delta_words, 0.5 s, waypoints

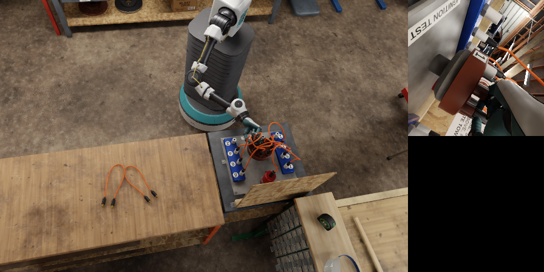R 393 1409 676, -15 12 -98, 99 -2 -16, 1, tips 17 37 104, 18 62 108, 7 45 62, -10 43 56, -22 42 51. Base. Camera 2387, 9 89 45, 100 -10 0

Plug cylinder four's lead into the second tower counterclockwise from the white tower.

R right 5 up 4 away 15 tipaway 0 open 17t500486502i499508499m500499507r500497504l500498504 B500500500
